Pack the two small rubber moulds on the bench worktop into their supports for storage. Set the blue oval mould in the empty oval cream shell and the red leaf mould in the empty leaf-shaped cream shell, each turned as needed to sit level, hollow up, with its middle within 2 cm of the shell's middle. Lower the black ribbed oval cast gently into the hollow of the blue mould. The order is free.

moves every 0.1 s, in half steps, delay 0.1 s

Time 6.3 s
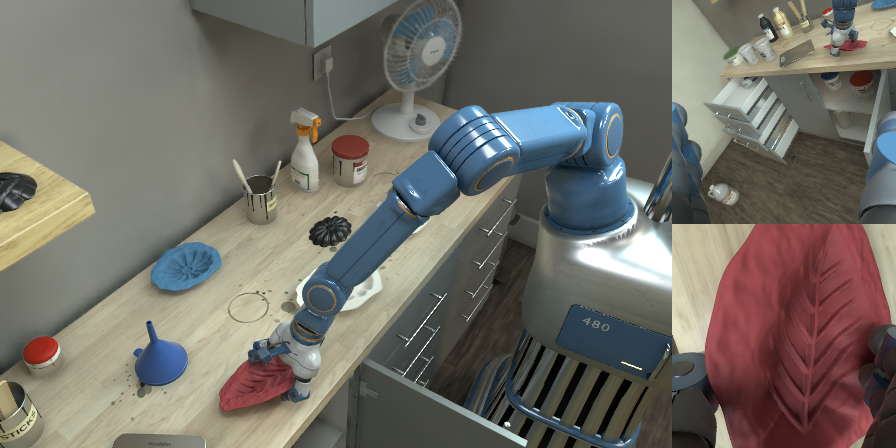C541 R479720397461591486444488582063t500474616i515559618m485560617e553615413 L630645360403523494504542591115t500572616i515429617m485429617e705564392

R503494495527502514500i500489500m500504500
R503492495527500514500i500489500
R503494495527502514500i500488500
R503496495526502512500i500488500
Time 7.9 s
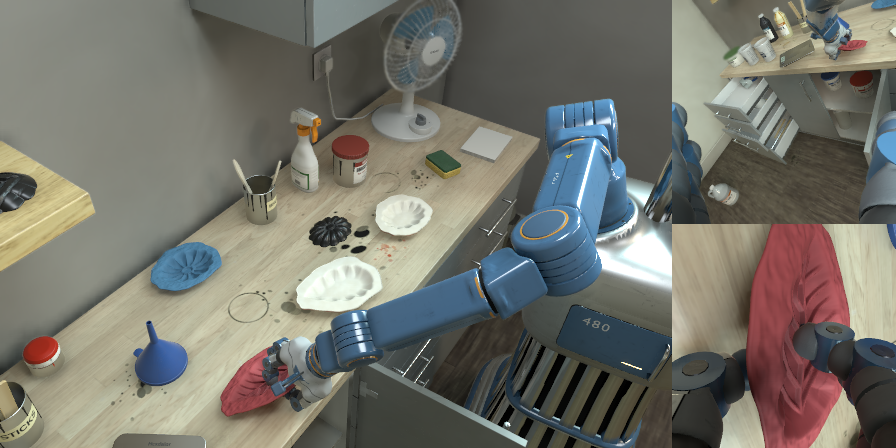C541 R480719394445582519451450571013t500492608i515512612m485543619e576636392 L630645360403523494504542591115t500572616i515429617m485429617e705564392

Rt500505500i500493499m500493498
Rt500504501
R500498500501500502500t500504501
R498488501504500502500t500505499i499494499
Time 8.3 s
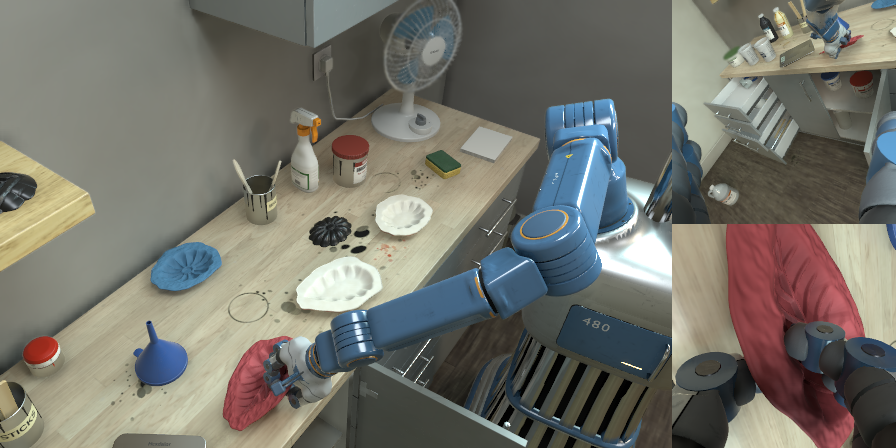C541 R480719394445581519451450571006t500494609i516509613m485537617e577636392 L630645360403523494504542591115t500572616i515429617m485429617e705564392

R500476503507500505500t500506498i499493498
R500458503512500508500i499492499m500498500
R501440504516500510500t500505499i499491501m500499500
R503432510517500512500t500502501i499494502m500502500
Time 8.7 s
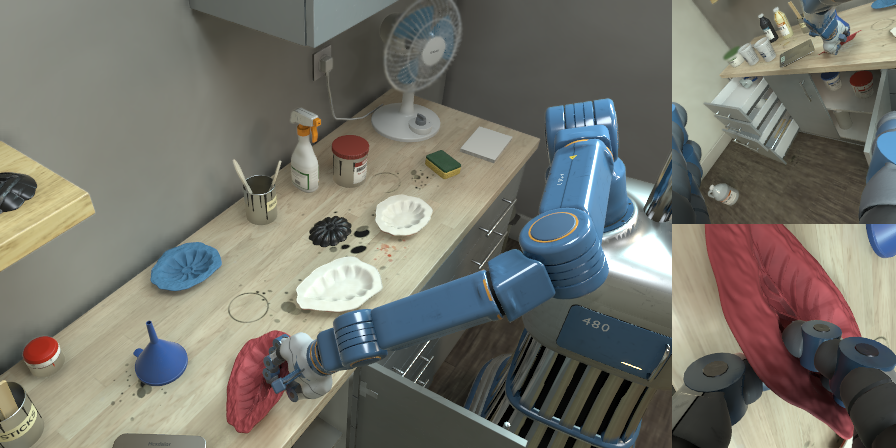C541 R480710395441576526454442567004t500495612i516508617m485536617e582636390 L630645360403523494504542591115t500572616i515429617m485429617e705564392

R508432522515502511500t500504499i498493499m500502500
R521442545512504508500t500505497i498491496m500501500e539482488
R535452567507506505500t500507495i497490495m500499500
R547466588504508502500t500508494i497489494m500497499
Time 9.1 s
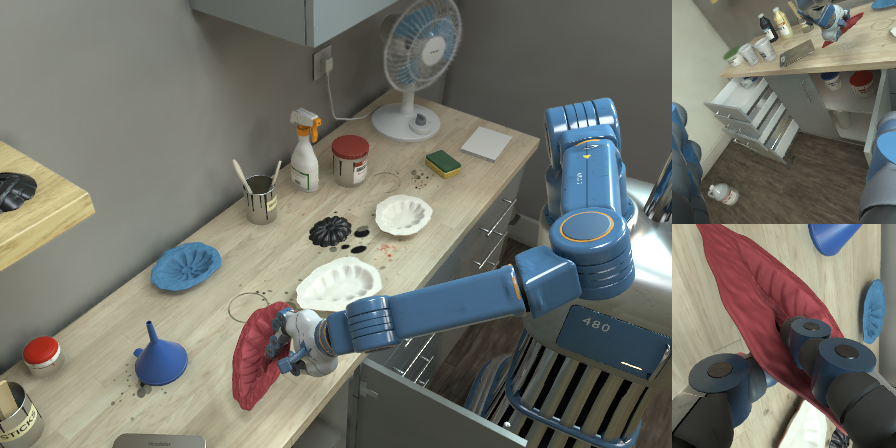C541 R483699402437570533458434562005t500495614i517507619m485537617e590630388 L630645360403523494504542591115t500572616i515429617m485429617e705564392

R553476599502508499500
R557486603500508500500t500510494i497487492m500494499
R559496602500508500500t500512493
R557506601500508500500i497487492
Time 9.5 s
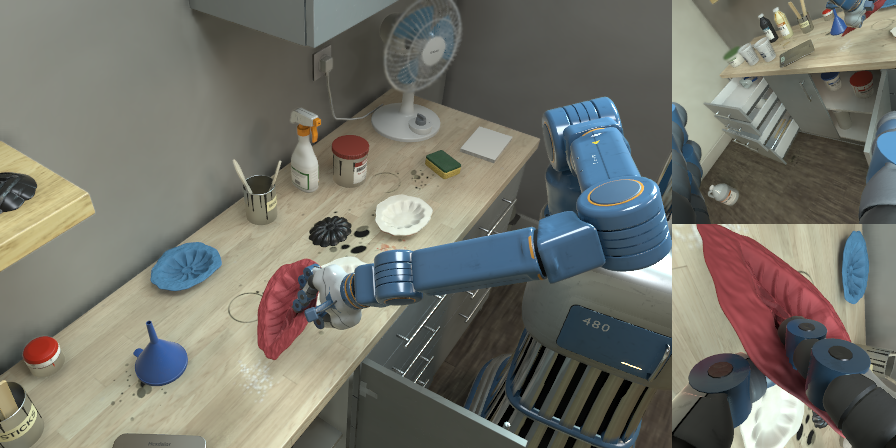C541 R496694426439570537463433565001t500496614i517506619m485534616e593614390 L630645360403523494504542591115t500572616i515429617m485429617e705564392

R553512599500510500500t501512493i496485491m500498500
R548512593501510502500
R543510581503508500500t501512492i496483489
R533508559502506499500
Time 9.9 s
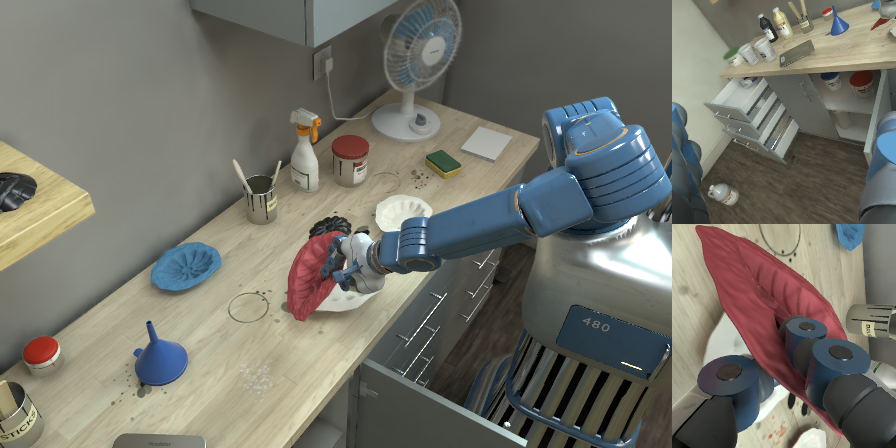C541 R507697446441570541467433566000t500497615i518506619m485533616e585602398 L630645360403523494504542591115t500572616i515429617m485429617e705564392

R521506535
R508502516500502500500
Rt501512491i494482488m500499500
hold
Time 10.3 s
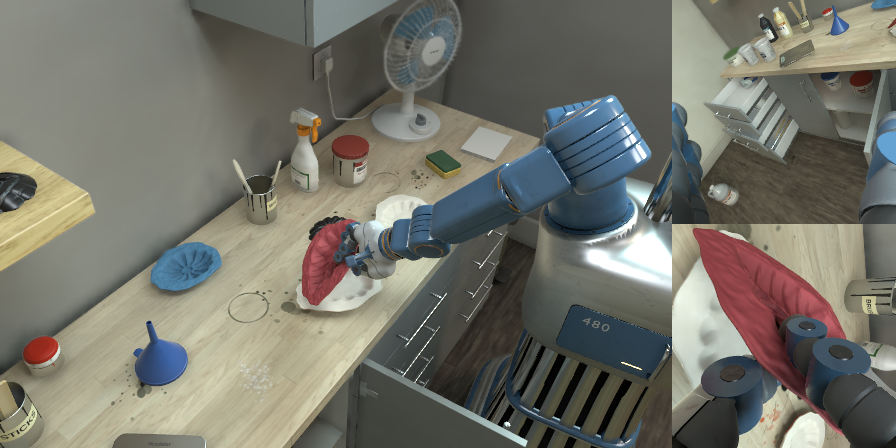C541 R510697450442570542468433567000t500498615i518506619m485533616e581599400 L630645360403523494504542591115t500572616i515429617m485429617e705564392

R500498500
R500500500
R502512499t501512491i494481487m500499500
R502524499497500500500t501512490i493481487
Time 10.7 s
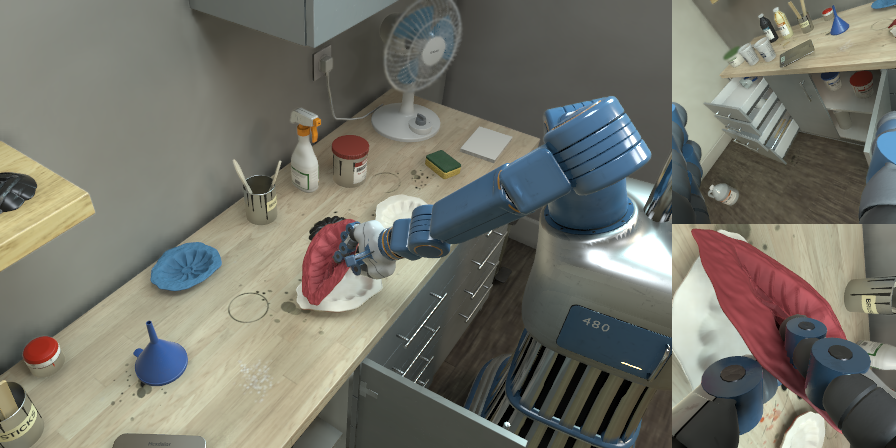C541 R510698450442570542468433567000t500498615i518506619m486534617e581600400 L630645360403523494504542591115t500572616i515429617m485429617e705564392

R502538496493500498500t501512490
R503548495491500495500t502512490m500499500
R503546495488500495500t502512490
R503540495488500495500t502513490
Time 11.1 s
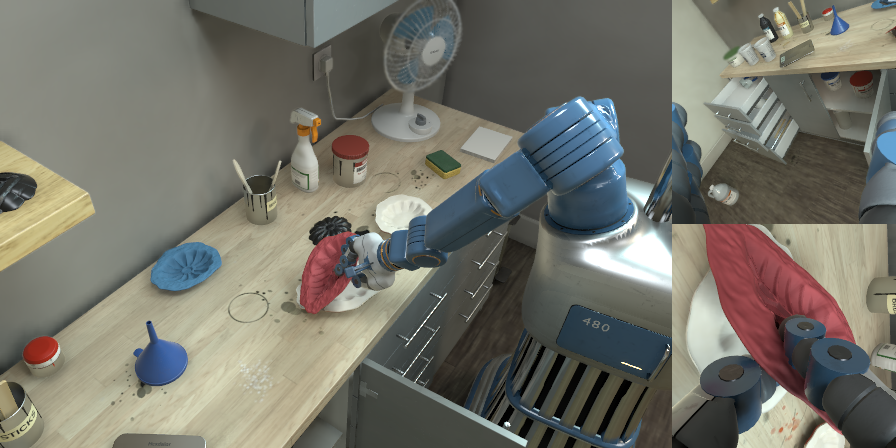C541 R511708449444574538466438571000t500497614i518506619m486534617e571601405 L630645360403523494504542591115t500572616i515429617m485429617e705564392

R502530496486500493500t502511492i494484490m500501500
R502522496484500493500t502510493i494486491
R502516496486500493500t502506496i495491495m499504500
R502512499491500495500t502506497
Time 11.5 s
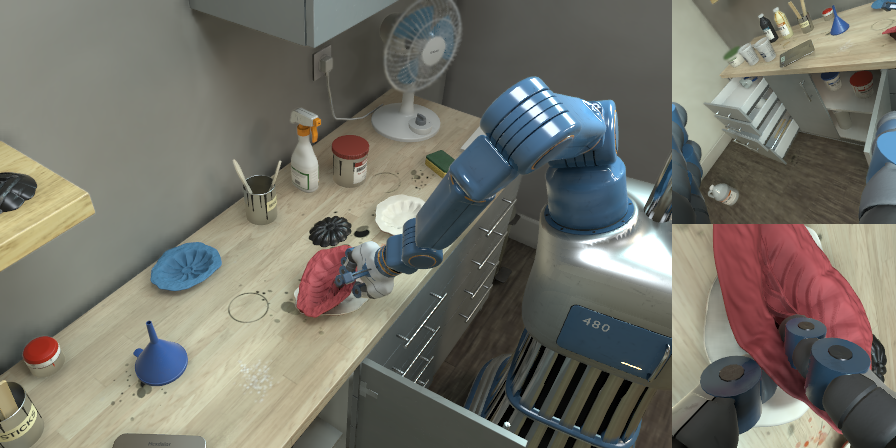C541 R511714448448581529463449578001t500497615i518506619m486535617e562598413 L630645360403523494504542591115t500572616i515429617m485429617e705564392

R502506499t502506497i494491495m499500500
Rt502508495i493489494m499498499
Rt502509493i493488493m500496499
Rt502510493i493486492m500496499
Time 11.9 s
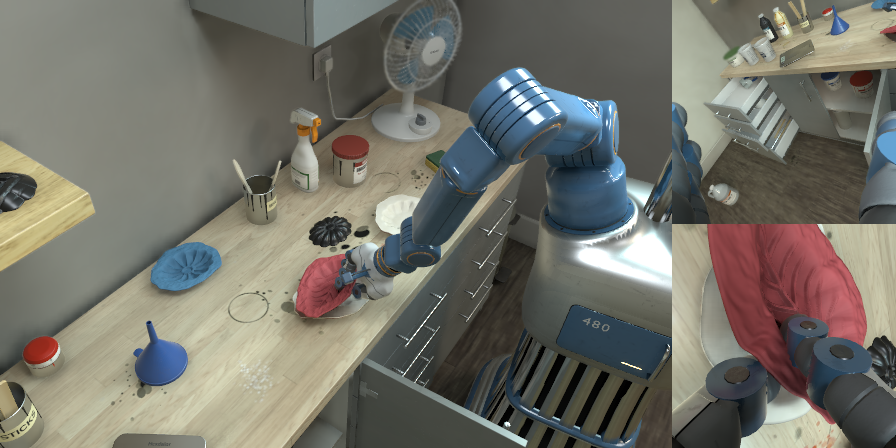C541 R511714448449581528463450578000t500498615i518507619m485535616e560598415 L630645360403523494504542591115t500572616i515429617m485429617e705564392

Rt502510492i493485490m500496499
R501500502499500498500t502508494i498488493
R501502502486500493500t501503498i498496498m500499500
R500504503476500486500t500499500i499501500m500502500
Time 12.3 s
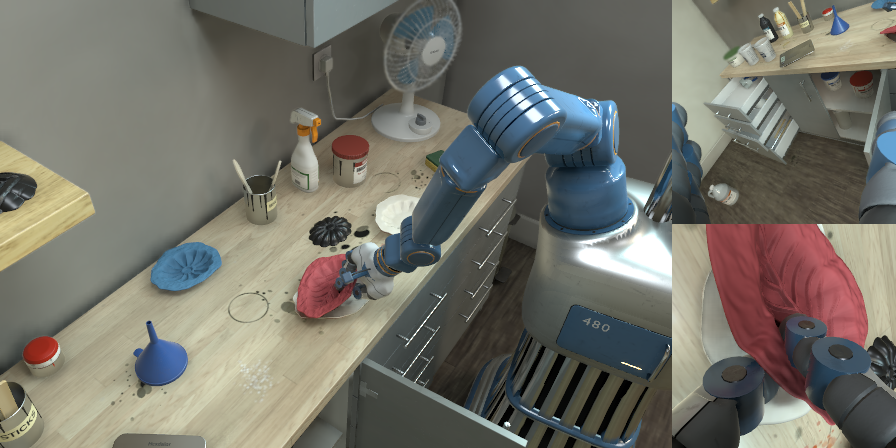C541 R511714448450583525462454580000t500498615i519506619m485532616e558596420 L630645360403523494504542591115t500572616i515429617m485429617e705564392

R497504505465500482500i499501498m500503501
R498506504461500481500t500499499i498501496m500504500
R497504503458500480500t500498499i498504497m500504500
R497506503457498479500t500493499i497510497m500508500e461494657
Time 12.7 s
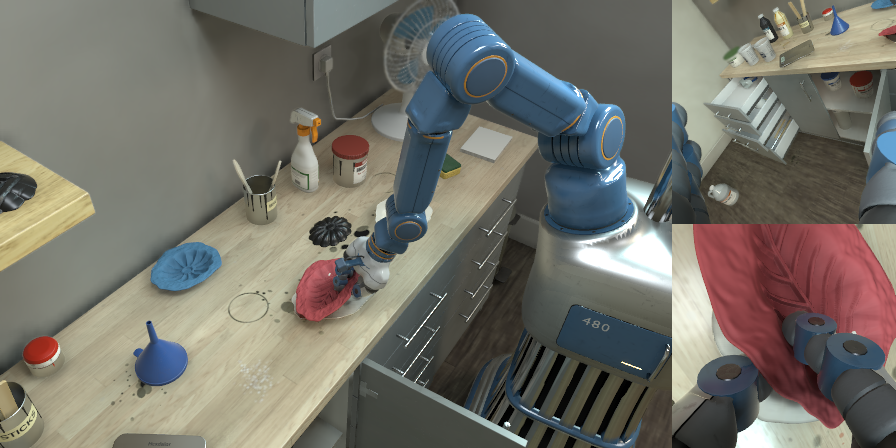C541 R511716448462593500458483589005t500495615i520509617m485536616e546589449 L630645360403523494504542591115t500572616i515429617m485429617e705564392

R498506504459498482500t500478499i497518499m499515500
R498506504466500484500t500470498i497521499m499519500
R497502503478500489500t500472497i497516501m499519500
R498500501489500496500t500479496i498508501m499515499
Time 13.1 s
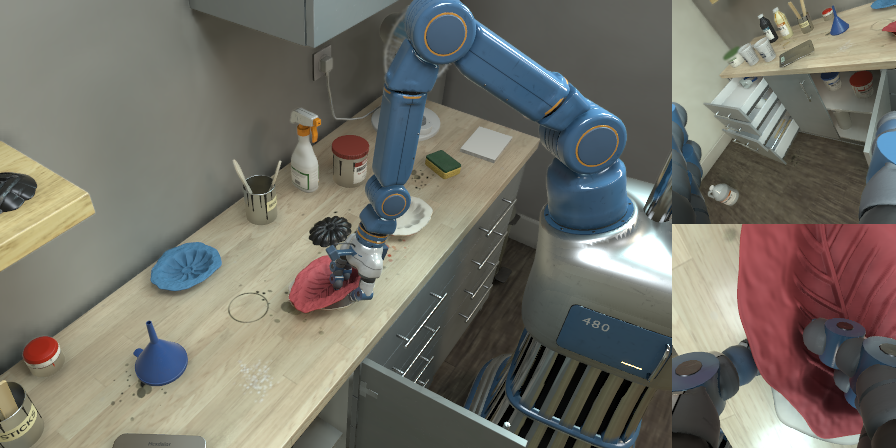C541 R511717449473594477457509590051t500468613i516527616m485554617e542591474 L630645360403523494504542591115t500572616i515429617m485429617e705564392

Rt500495501i499503502m499494501
Rt500500503m500487501
Rt500505504
Rt500502502m500488500
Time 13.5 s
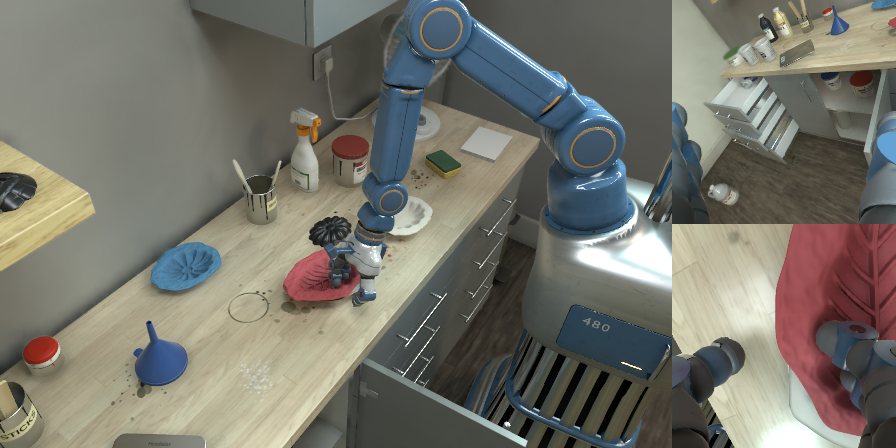C541 R511717449473593476457510590051t500465615i516529618m485547618e542592476 L630645360403523494504542591115t500572616i515429617m485429617e705564392

R500500500t500504501m500503500
Rt500501500i500498500m500499500
Rt500507498i500494498m500495499
Rt500502500i499500500m500498500
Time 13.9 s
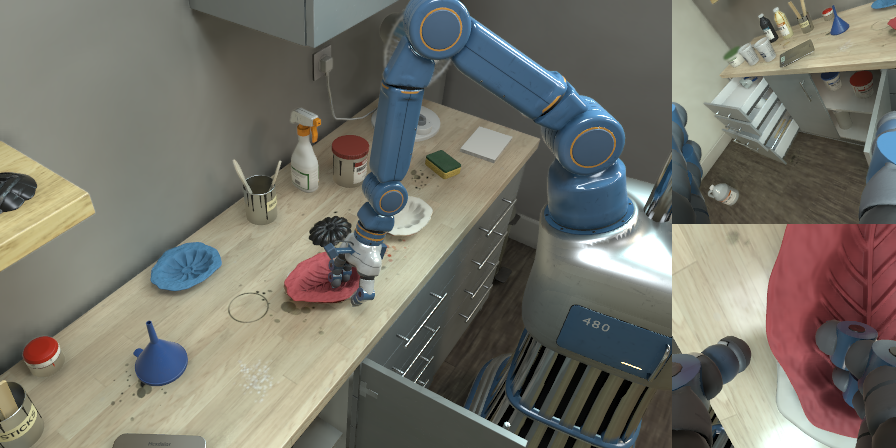C541 R511717449473593476457510590043t500469615i516527617m485543617e542592477 L630645360403523494504542591115t500572616i515429617m485429617e705564392

Rt500494500i500509500m500493500
R500500497t500487501i500516501m500499500
R503502495499500498500i500514500m500500499
R505502493t500492500m500502500
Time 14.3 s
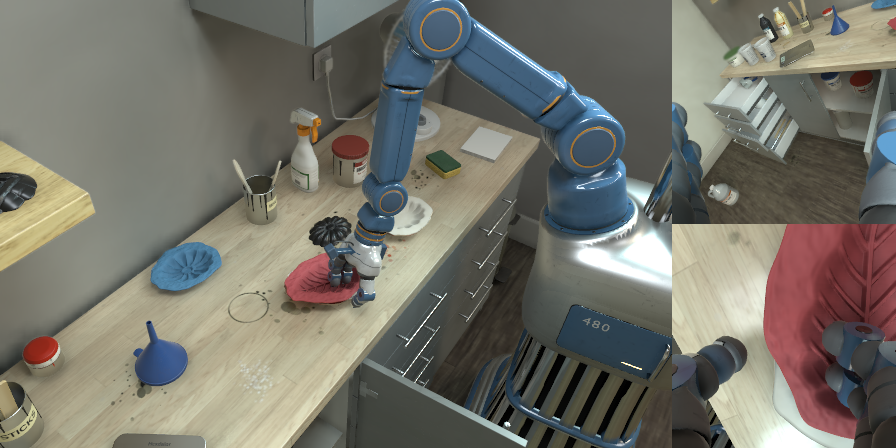C541 R511717448474593476457511590058t500459616i515539618m485541617e541592476 L630645360403523494504542591115t500572616i515429617m485429617e705564392

R503502495497500500500
R502498496
R502488499500500500500
R502462496508500504500
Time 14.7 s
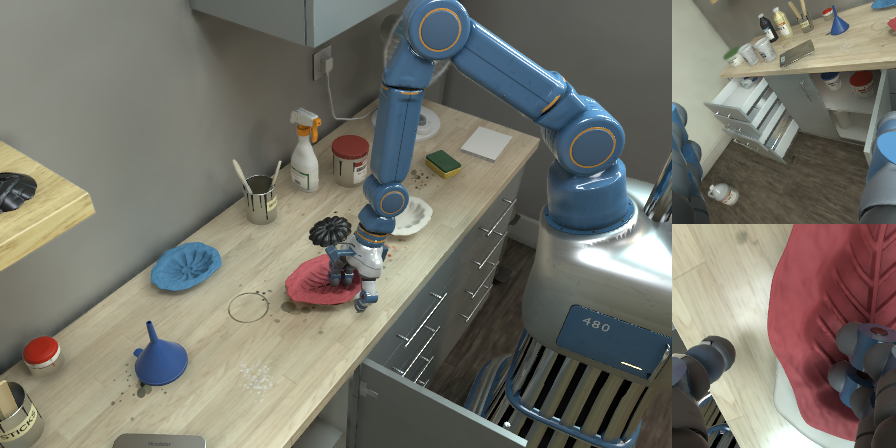C541 R511716447474593475457512590063t500457616i515542617m485542617e542591477 L630645360403523494504542591115t500572616i515429617m485429617e705564392

R503438495516500507500
R504426492519500507500
R502430493518500509500
R500456497
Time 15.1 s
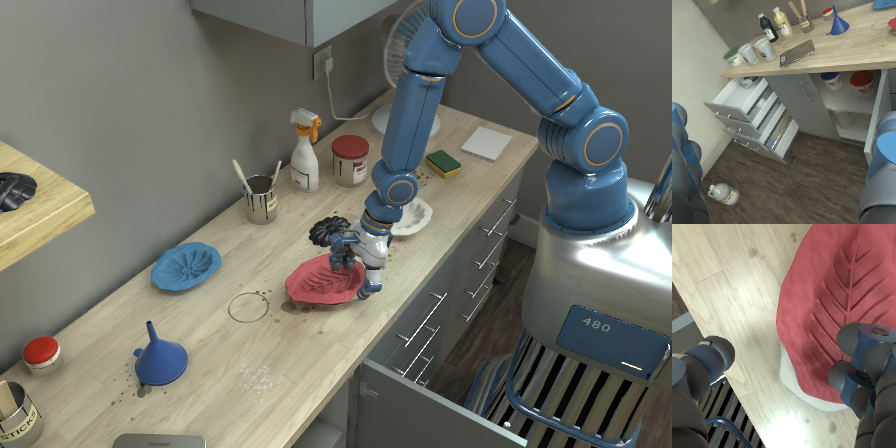C541 R512701446468594487457497590063t500457616i515542617m485542617e553578463 L630645360403523494504542591115t500572616i515429617m485429617e705564392

hold
R500500503
hold
R497500500503500500500
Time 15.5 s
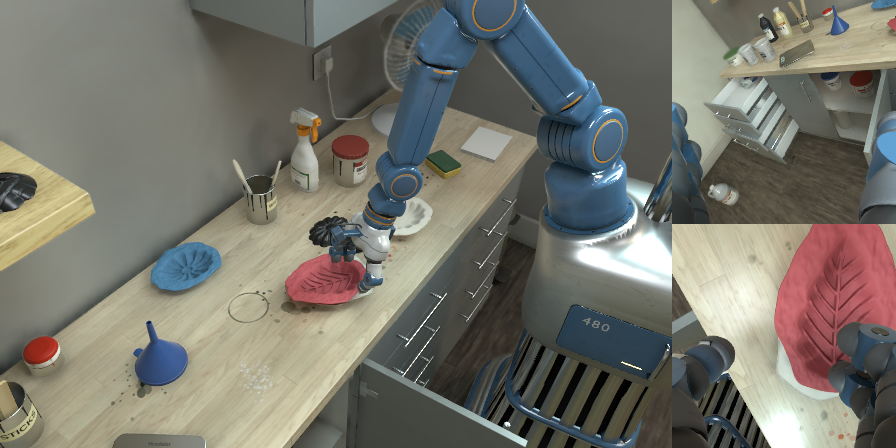C541 R512700446468594488457497590063t500457616i515542617m485542617e554577462 L630645360403523494504542591115t500572616i515429617m485429617e705564392

R486502499507502502500
R472508497512504505500
R451514494520506512500
R434516492528508515500
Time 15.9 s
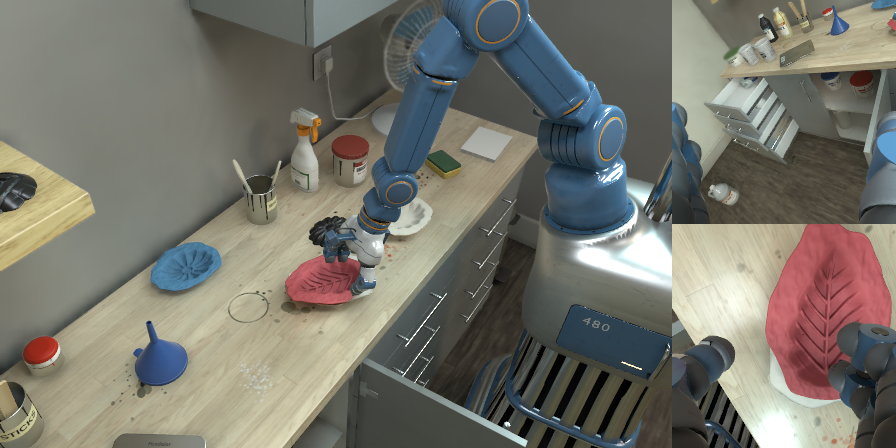C541 R506702446464593498460487591063t500457616i515542617m485542617e554580450 L630645360403523494504542591115t500572616i515429617m485429617e705564392

R426516492531508516500
R426514492530506517500
R441512494524506514500
R461508496519504510500
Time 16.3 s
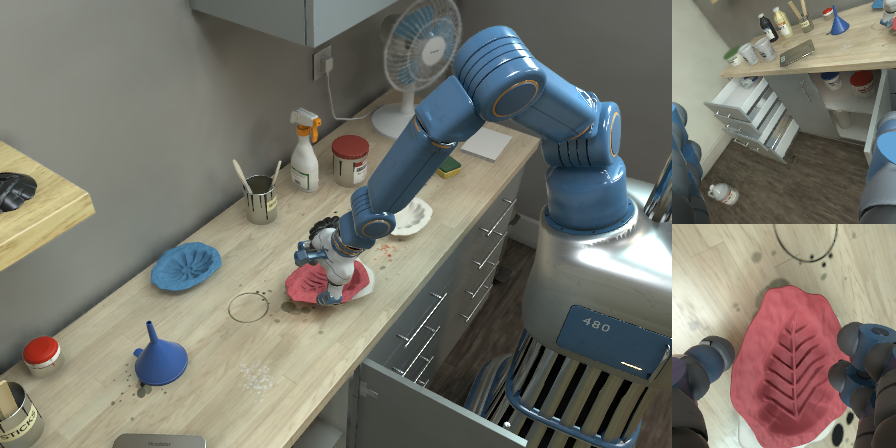C541 R491705444454587519467464587063t500457616i515542617m485542617e556593424 L630645360403523494504542591115t500572616i515429617m485429617e705564392

R480504498
hold
hold
hold
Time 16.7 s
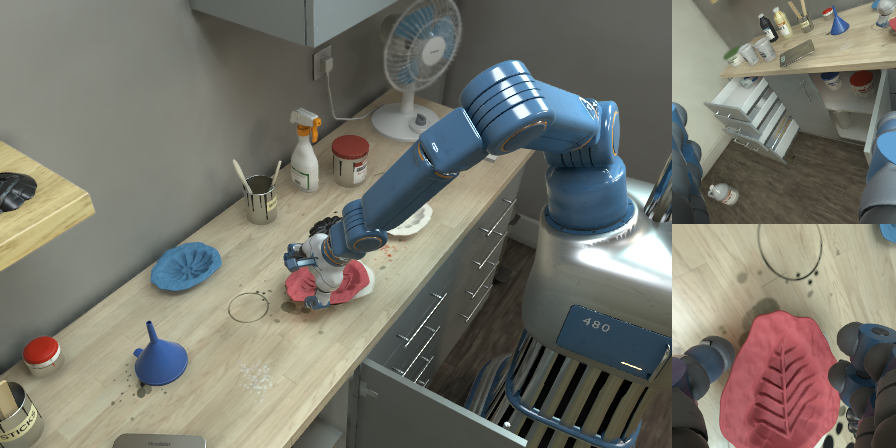C541 R488706444452585523468459586063t500457616i515542617m485542617e557597419 L630645360403523494504542591115t500572616i515429617m485429617e705564392

R500512500
R500524500
R500530503
R498528504
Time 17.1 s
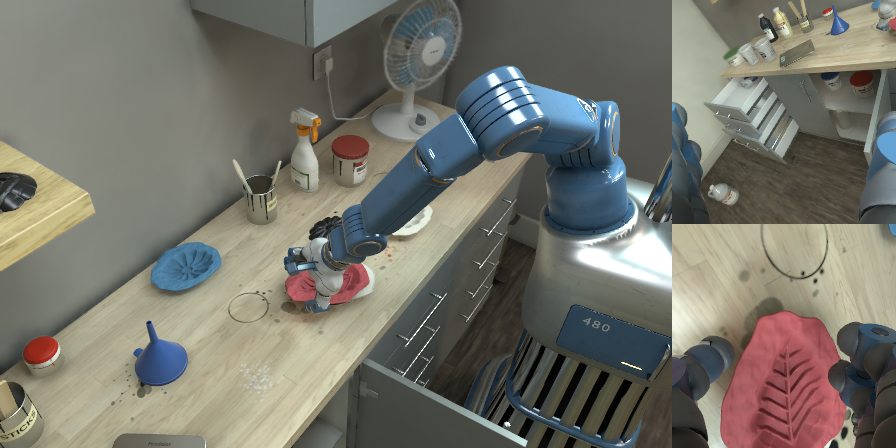C541 R488710444452585523468459586063t500457616i515542617m485542617e556600418 L630645360403523494504542591115t500572616i515429617m485429617e705564392

R496518508
R491506515
R490502516
R491502515
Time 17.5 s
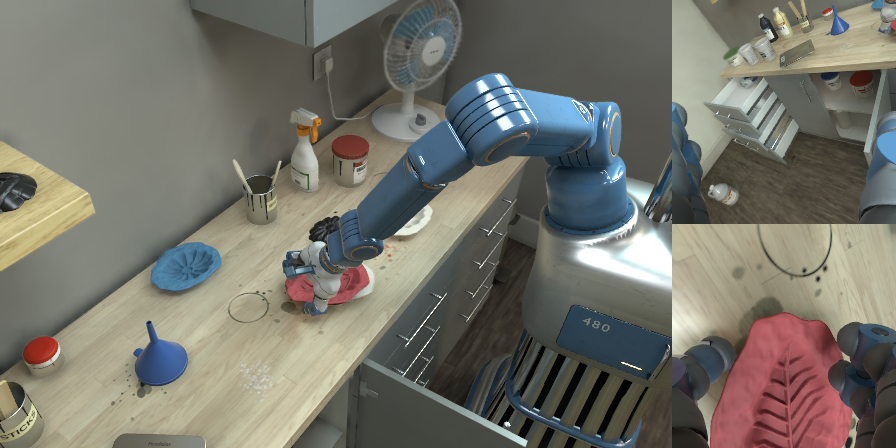C541 R487713446452585523468459586063t500457616i515542617m485542617e553602420 L630645360403523494504542591115t500572616i515429617m485429617e705564392

R491502515
R491502515
R491504515
R491504515
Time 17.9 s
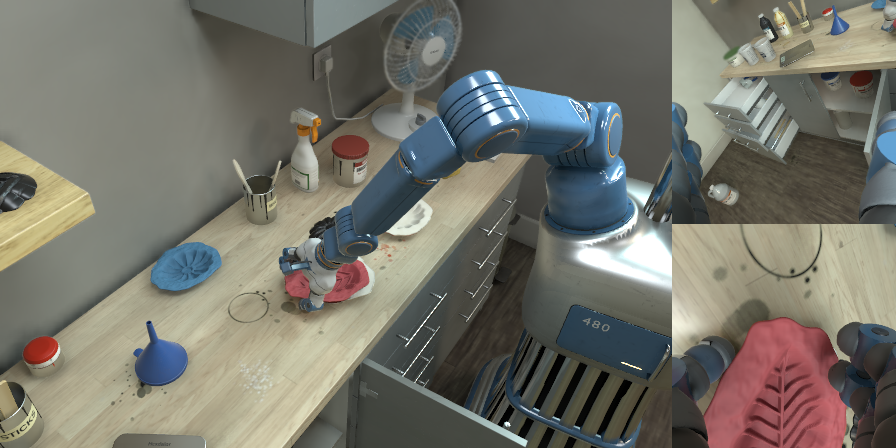C541 R485714449452585523468459586063t500457616i515542617m485542617e550602423 L630645360403523494504542591115t500572616i515429617m485429617e705564392

R491502515
R491502515
R492502512
R493502511
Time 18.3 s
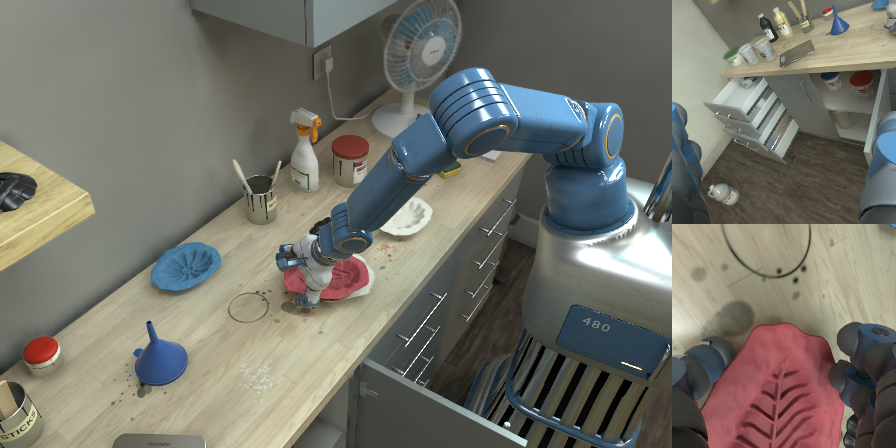C541 R483714452452585523468459586063t500457616i515542617m485542617e548603426 L630645360403523494504542591115t500572616i515429617m485429617e705564392

hold
hold
hold
R501490494502502499500
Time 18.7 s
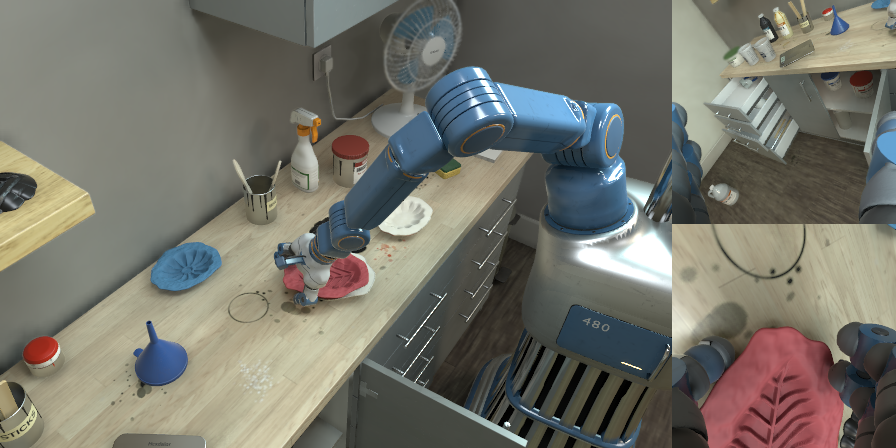C541 R482714453452585523468459586063t500457616i515542617m485542617e547603427 L630645360403523494504542591115t500572616i515429617m485429617e705564392

R505484491502506496500
R520486483502508496500
R536492478500506497500
R547498479502506499500
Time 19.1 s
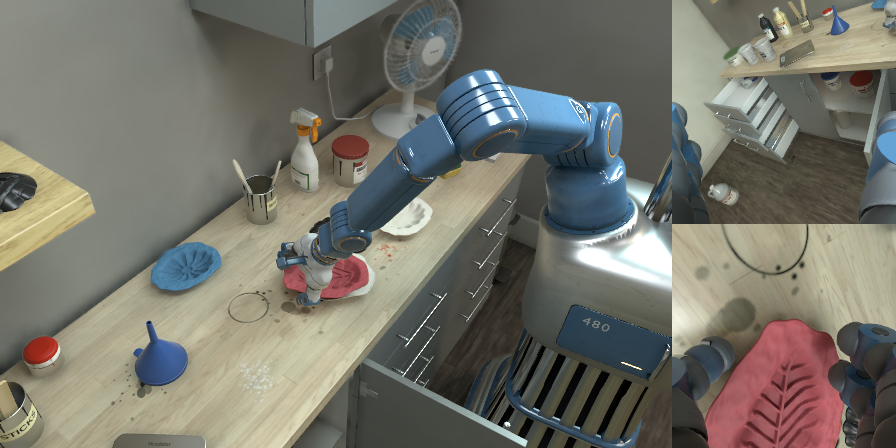C541 R487712449455586525471459587063t500457616i515542617m485542617e552601421 L630645360403523494504542591115t500572616i515429617m485429617e705564392

R551502484500508500500
R550506492500508500500
R548508502500506500500
R542506504500506500500
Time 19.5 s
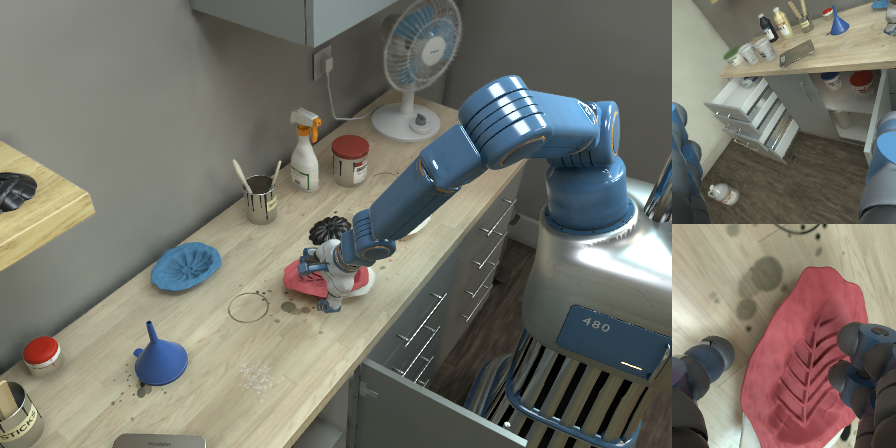C541 R499713448457586528476459588063t500457616i515542617m485542617e558600415 L630645360403523494504542591115t500572616i515429617m485429617e705564392

R534504503
R518504503500502500500
R506502501
hold
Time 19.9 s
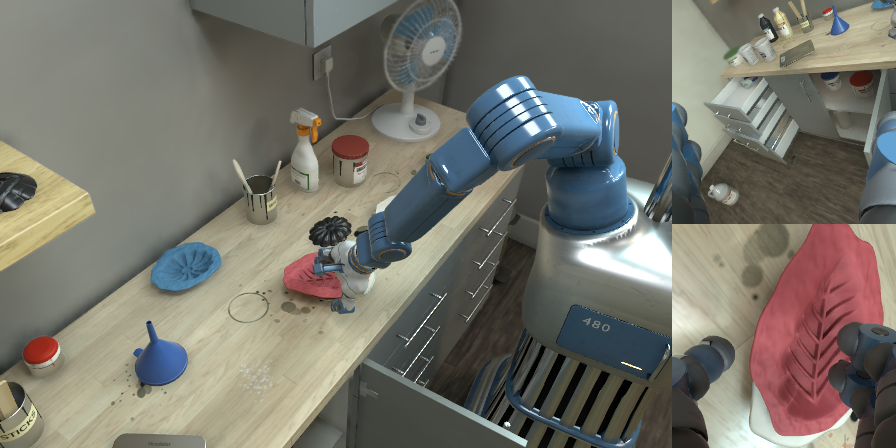C541 R502714448457586529478459588063t500457616i515542617m485542617e559600414 L630645360403523494504542591115t500572616i515429617m485429617e705564392

hold
R501498504497498497500t500497500i500503500m500502500
R500496510494494492500t500491500i500508500m500508500
R500494516490490488500t500486500i500514500m500514500
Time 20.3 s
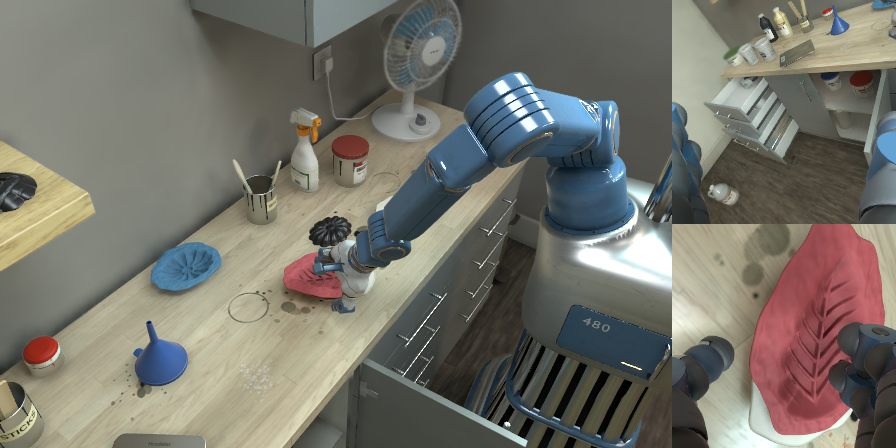C541 R502713449460588525473463589071t500452616i515546617m485546618e557598418 L630645360403523494504542591115t500572616i515429617m485429617e705564392

R502492519486486486500t500483500i500517500m500517500
R504492520483484486500t500486500i500517500m500515500
R501492520483482486500t500488500m500512500
R501492520484482487500m500507499
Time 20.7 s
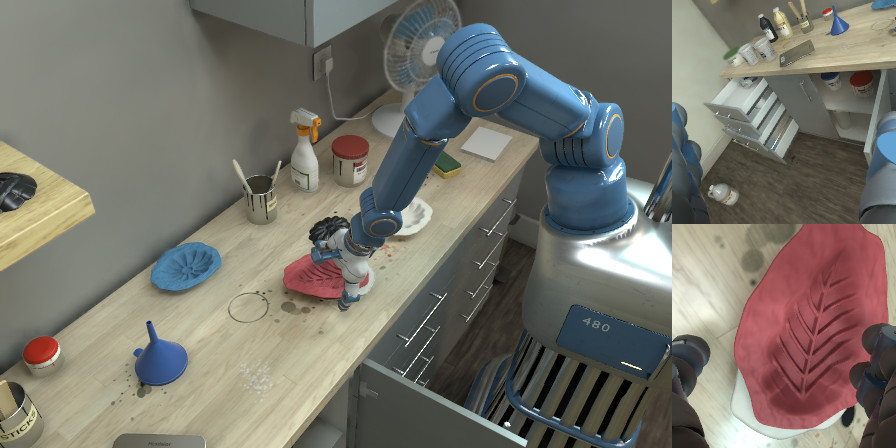C541 R503712453467594511461475589102t500437616i515562618m485562618e549589440 L630645360403523494504542591115t500572616i515429617m485429617e705564392

R501490520483484488500
R502492519483484488500
R500494518484484490500
R500502513488488492500
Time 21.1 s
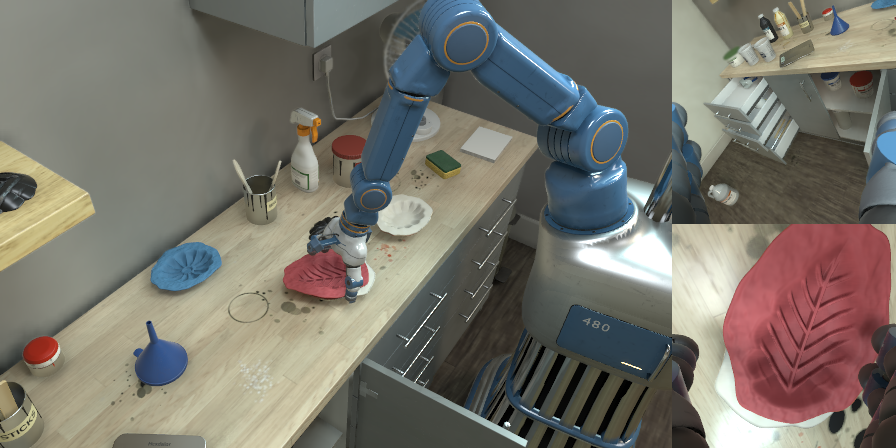C541 R503711457474597496448490585109t500433616i515565618m485565617e545586463 L630645360403523494504542591115t500572616i515429617m485429617e705564392

R501510507493494495500
R503518503
R501522502
R498518501
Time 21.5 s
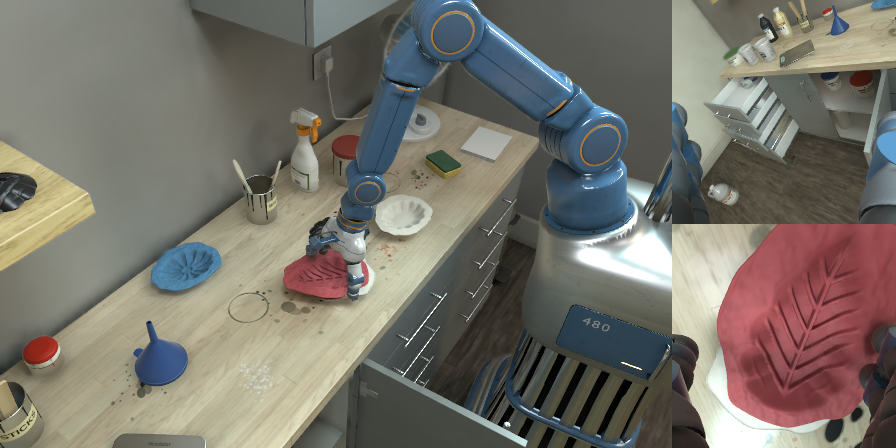C541 R503714458476597493446493584110t500433616i515565618m485565617e543589468 L630645360403523494504542591115t500572616i515429617m485429617e705564392

R498512501
R501506502
R503502500
hold
